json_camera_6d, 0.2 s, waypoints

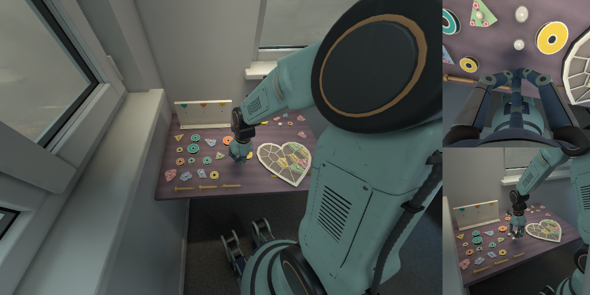R 78 56 662, -1 60 80, 98 17 -12, 0, tips 0 -7 147, 6 4 147, -6 4 147. Base. Camera 632, 0 -61 -79
{"arm": {"position": [0.078, 0.056, 0.662], "rotation": [0.213, -0.778, 0.591, 0.977, 0.173, -0.124], "gripper": 0.000, "thumb": [0.000, -0.007, 0.147], "index": [0.006, 0.004, 0.147], "middle": [-0.006, 0.004, 0.147]}, "base": [0.000, 0.000, 0.000]}

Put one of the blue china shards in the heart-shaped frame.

{"arm": {"position": [0.062, 0.054, 0.655], "rotation": [0.212, -0.779, 0.590, 0.977, 0.173, -0.124], "gripper": 0.004, "thumb": [0.000, -0.013, 0.146], "index": [0.010, 0.006, 0.146], "middle": [-0.010, 0.006, 0.146]}, "base": [0.000, 0.000, 0.000]}
